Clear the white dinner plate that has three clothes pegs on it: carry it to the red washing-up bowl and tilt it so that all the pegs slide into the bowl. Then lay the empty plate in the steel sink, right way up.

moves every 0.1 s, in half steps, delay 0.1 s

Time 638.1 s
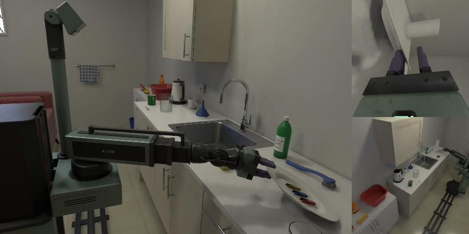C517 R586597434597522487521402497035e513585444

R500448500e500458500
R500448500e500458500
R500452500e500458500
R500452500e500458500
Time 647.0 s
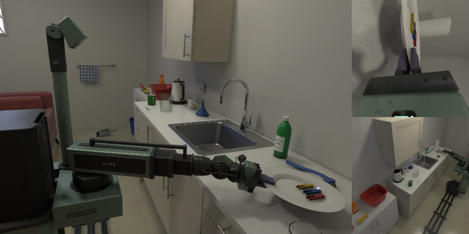C517 R588612434596523487523403497006e516601444

R497474499e499478498
R499466498e499470498
R500458500e499466498
R500452500e499462498
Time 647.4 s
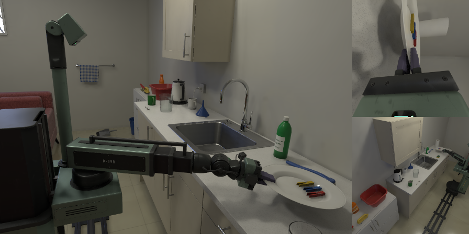C517 R588608434596523487523403497006e516596444

R498444501e497460499
R498440501e497458499
R500442500e497456499
R500446500e499458498
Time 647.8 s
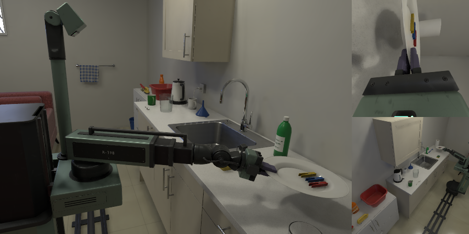C517 R588598434597522487522402497006e516586444

R499444498e499458498
R497442499e497458499
R498444501e497458499
R500444500e499458498
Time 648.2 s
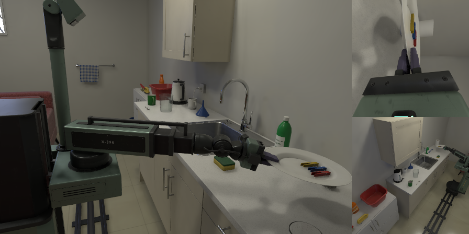C517 R588588434597522487522402497006e515576444

R500444500e499458498
R500444500e499458498
R498444501e499458498
R498444501e497458499
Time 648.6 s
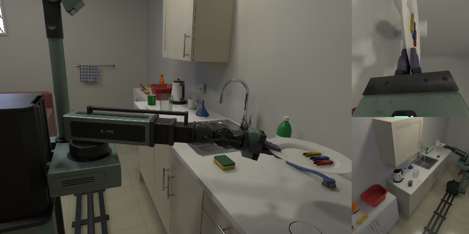C517 R588578434597522487522402497006e515566444

R499444498e499458498
R500444500e499458498
R500444500e499458498
R498444501e497458499
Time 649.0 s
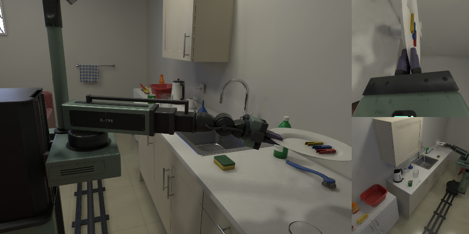C517 R588568434597522487522402497006e516556444

R497446499e497458499
R499444498e499458498
R500442500e499458498
R500444500e499458498
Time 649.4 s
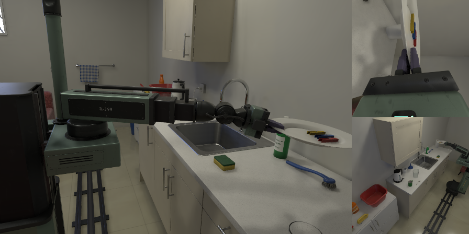C517 R588558434597522487522402497006e515546444

R498444501e497458499
R498446501e497458499
R498444501e499458498
R500444500e499458498
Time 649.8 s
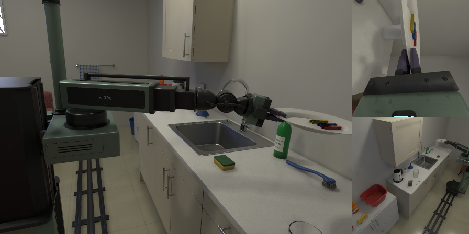C517 R588548434597522487522402497006e515536444

R499446498e499456498
R499452498e499458498
R498458501e500460500
R498468501e500470500
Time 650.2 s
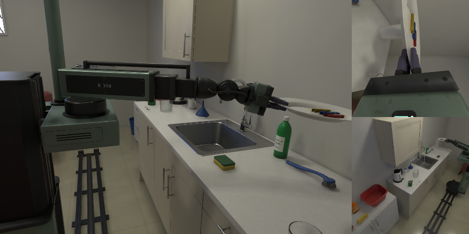C517 R588539434596523487523403497006e516527444

R500478500e499482498
R500486500e499490498
Re499494498
hold
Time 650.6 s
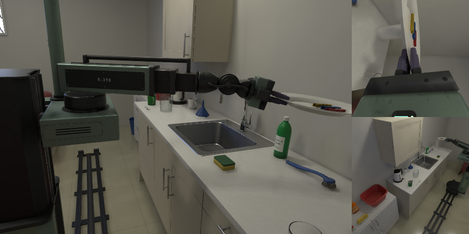C517 R588536434596523487523403497006e516525444

hold
B500501499
B500506497
B500514494
B500524490
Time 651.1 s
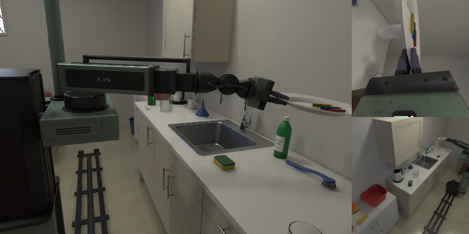C517 R587536435596523486523403497006e515525445

B499532486
B499539482
B499545479
B497552477
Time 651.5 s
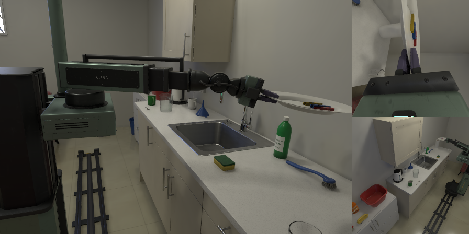C517 R580536441595523481523403496006e508525455

B496557475
B495561472
B493564470
B492567470
